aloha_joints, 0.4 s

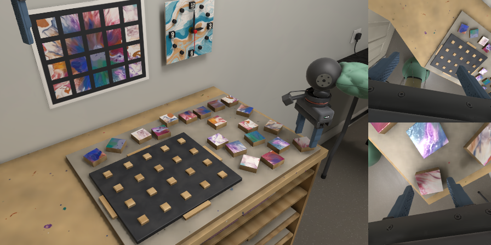R joints 85 105 -81 121 93 -92 -35, 461 -680 55, 0 0 -100, 77 -63 0, 64. L joints 119 9 -92 58 -67 106 -128, 872 -67 431, 0 0 -100, 0 -100 0, 110. Torso joints 560. Camera 334 146 611, 48 -68 -56, -81 -58 1
[2.074, 0.161, -1.610, 1.019, -1.162, 1.856, -2.233, 1.00, 1.479, 1.839, -1.416, 2.110, 1.619, -1.611, -0.613, 0.58, 0.560]

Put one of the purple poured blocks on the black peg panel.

[2.074, 0.162, -1.610, 1.019, -1.162, 1.856, -2.233, 1.00, 1.483, 1.840, -1.463, 2.115, 1.594, -1.575, -0.614, 0.36, 0.560]
